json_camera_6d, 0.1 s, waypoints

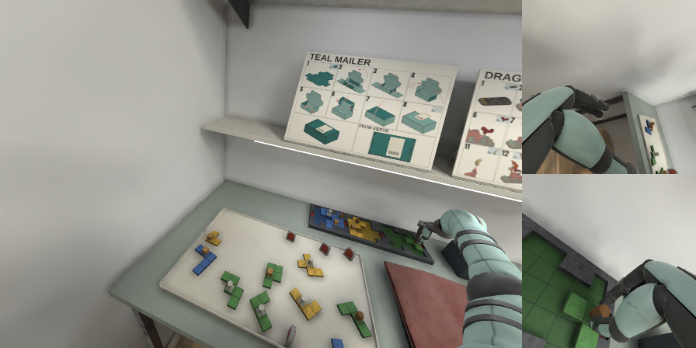R 627 261 693, -13 86 50, 53 -37 76, 6, tips 13 25 104, 13 51 105, 5 37 56. L -327 428 2, 61 -45 64, 71 -5 -71, 81, tips 13 10 103, 18 -89 104, 3 -90 105. Base. Head -33 18. Camera 526, 12 -87 -49
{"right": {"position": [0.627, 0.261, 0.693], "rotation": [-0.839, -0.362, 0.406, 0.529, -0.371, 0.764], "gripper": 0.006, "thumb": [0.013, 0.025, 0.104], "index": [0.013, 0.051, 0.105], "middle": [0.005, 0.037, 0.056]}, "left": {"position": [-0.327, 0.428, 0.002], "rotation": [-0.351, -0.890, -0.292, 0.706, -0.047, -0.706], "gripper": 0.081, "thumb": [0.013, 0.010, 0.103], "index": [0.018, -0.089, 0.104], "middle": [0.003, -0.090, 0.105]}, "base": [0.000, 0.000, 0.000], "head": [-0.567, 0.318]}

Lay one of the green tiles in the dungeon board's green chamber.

{"right": {"position": [0.627, 0.262, 0.693], "rotation": [-0.841, -0.359, 0.405, 0.527, -0.370, 0.765], "gripper": 0.000, "thumb": [0.013, 0.030, 0.103], "index": [0.014, 0.045, 0.103], "middle": [0.005, 0.037, 0.056]}, "left": {"position": [-0.327, 0.428, 0.003], "rotation": [-0.343, -0.894, -0.289, 0.701, -0.039, -0.712], "gripper": 0.081, "thumb": [0.013, 0.010, 0.103], "index": [0.018, -0.089, 0.104], "middle": [0.003, -0.090, 0.105]}, "base": [0.000, 0.000, 0.000], "head": [-0.562, 0.320]}
